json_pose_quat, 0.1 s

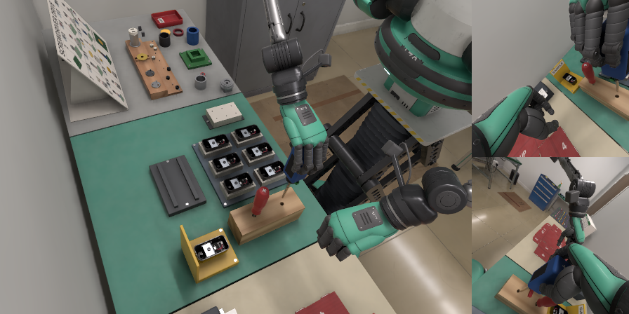R 409 69 1048, -1 12 -99, -8 99 12, 36, tips 16 20 124, 21 71 126, 4 71 125, -13 67 122, -28 67 109. L 442 238 1010, 0 1 -100, -96 26 0, 4, tips 15 -33 124, 16 -60 125, 7 -44 74, -10 -40 66, -22 -39 60. Base. Camera 775 337 1584, -35 -49 -80, -89 45 11
{"right": {"position": [0.409, 0.069, 1.048], "rotation": [0.001, 0.040, -0.997, -0.063], "gripper": 0.036, "thumb": [0.016, 0.020, 0.124], "index": [0.021, 0.071, 0.126], "middle": [0.004, 0.071, 0.125], "ring": [-0.013, 0.067, 0.122], "little": [-0.028, 0.067, 0.109]}, "left": {"position": [0.442, 0.238, 1.010], "rotation": [0.003, -0.607, 0.795, 0.001], "gripper": 0.004, "thumb": [0.015, -0.033, 0.124], "index": [0.016, -0.060, 0.125], "middle": [0.007, -0.044, 0.074], "ring": [-0.010, -0.040, 0.066], "little": [-0.022, -0.039, 0.060]}, "base": [0.000, 0.000, 0.000]}

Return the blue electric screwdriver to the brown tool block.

{"right": {"position": [0.410, 0.073, 1.042], "rotation": [-0.001, 0.036, -0.997, -0.062], "gripper": 0.021, "thumb": [0.017, 0.063, 0.107], "index": [0.021, 0.047, 0.118], "middle": [0.004, 0.059, 0.121], "ring": [-0.012, 0.061, 0.120], "little": [-0.027, 0.067, 0.109]}, "left": {"position": [0.441, 0.238, 1.010], "index": [0.015, -0.060, 0.126], "middle": [0.006, -0.044, 0.074]}}
